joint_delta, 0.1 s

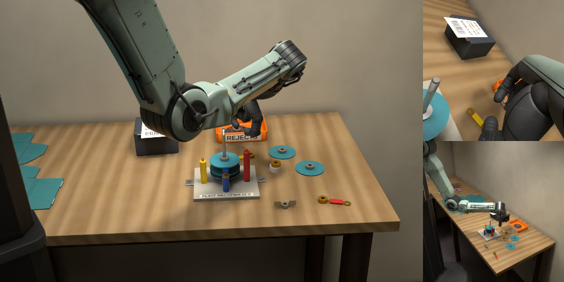R joints -15 16 80 39 -87 -76, 525 257 948, -3 5 -100, -3 100 5, 15, tips 23 32 129, 23 80 131, 8 52 89, -13 48 80. Torso joints 840. Base. Camera -135 -673 1528, 46 76 -47, 84 -54 -5

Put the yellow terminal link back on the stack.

R496538386509557432501i500500499m500500500r500500500 B500500500
